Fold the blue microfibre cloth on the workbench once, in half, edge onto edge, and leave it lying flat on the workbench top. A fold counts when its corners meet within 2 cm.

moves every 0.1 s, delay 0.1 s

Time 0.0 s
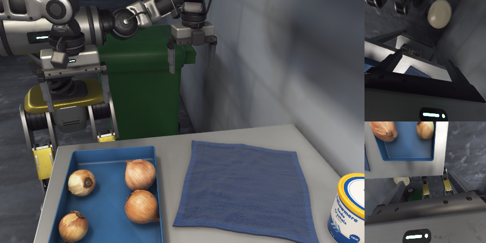C534 R440589397500600500407500464110e368532394 L505590454500600500593500536110e514545525

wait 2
L502500498499499500500
L504501494497498499500
L507502490495496498500
L510502487493495498500
L513501484491493498500e499500502
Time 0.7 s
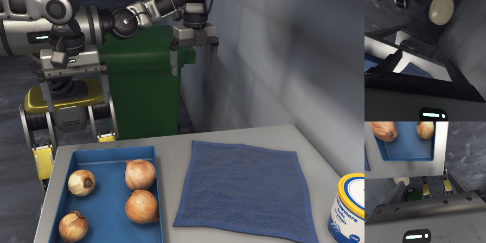C534 R440589397500600500407500464110e368532394 L508591451502600495592500540110e514545525

L516501481489492497500e498498502
L520500478488491496500
L523499475486490496500
L526498473484490496500e501505502
L530495472482490495500e500503503
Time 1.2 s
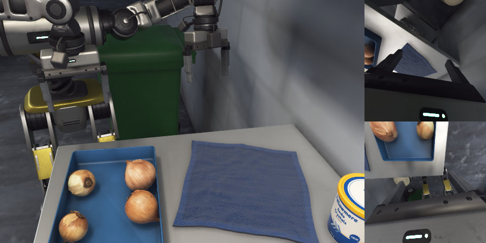C534 R440589397500600500407500464110e368532394 L518591439511596473584506554110e514547526

L533492472481489494500e500503503
L535491471479489494500e500504502
L537488472478490493500e500505503
L539484473477491493500e500504502
L539481475476492492500e500504502
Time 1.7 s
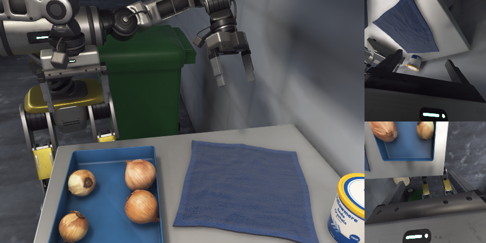C534 R440589397500600500407500464110e368532394 L537586424529578444574520564110e515549527

L537479477476494492500
L534477480476496492500
L530476482476499491500
L525475484477502490500
L519475486478506489500
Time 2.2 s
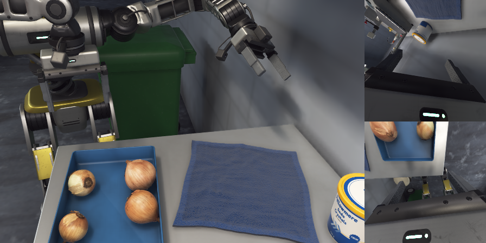C534 R440589397500600500407500464110e368532394 L556574413542541419574536557110e515553527

L511474486479510486500
L501474484482514482500
L490476482485517478500
L481480481488519475500e508519488
L473486480491520474500e508519486
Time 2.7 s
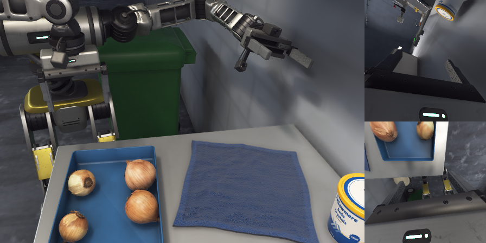C534 R440589397500600500407500464110e368532394 L557561404526499403594523525110e517560526

L466494480494521473500e509518483
L461502481496522472500
L458510482499523472500
Re499500500 L457519484502523472500e506513478
L458527487505523472500
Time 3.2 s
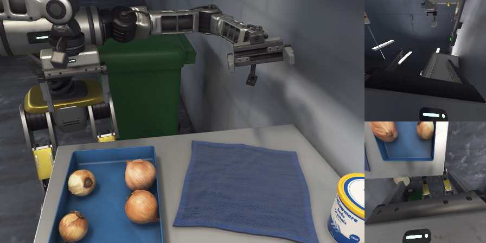C534 R440589397500600500407500464110e368532394 L537561394480490402595473484110e522570516

L458533490507524471500
L464540493510522472500
L472542497512521473500e503502477
L479543500514519474500e502499477
L487543503515518474500e502497475
